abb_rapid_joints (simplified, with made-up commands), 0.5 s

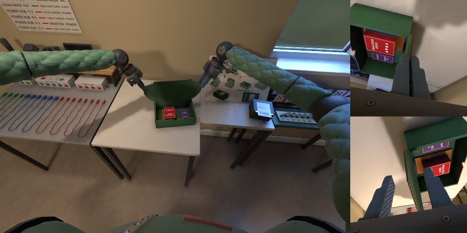R joints 64 39 -66 86 93 -81 -55, 860 -161 198, -10 45 -89, -99 -10 5, 43. L joints 87 46 -104 94 108 -56 -46, 824 179 185, -2 -45 -89, 100 7 -5, 2. Torso joints 760. Base. Head 0 50. Camera 143 0 754, 64 0 -77, 0 -100 0
T_ROB_R: MoveAbsJ [63.5,39.2,-66.2,85.7,92.9,-80.6,-55.0], v10, fine, tool0;
T_ROB_R: g_MoveTo 42.6;
T_ROB_L: MoveAbsJ [87.0,46.0,-104.0,93.8,108.2,-55.7,-46.4], v10, fine, tool0;
T_ROB_L: g_MoveTo 1.8;
Set_torso [760.0];
Set_base [0.0,0.0,0.0];
Set_head [-0.1,49.9];

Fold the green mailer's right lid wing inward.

T_ROB_R: MoveAbsJ [63.0,38.4,-66.6,85.0,92.2,-80.3,-55.4], v30, fine, tool0;
T_ROB_R: g_MoveTo 10.3;
T_ROB_L: MoveAbsJ [87.0,46.1,-103.9,93.8,108.4,-55.7,-46.5], v10, fine, tool0;
T_ROB_L: g_MoveTo 0.2;
Set_base [-0.1,-0.1,0.0];
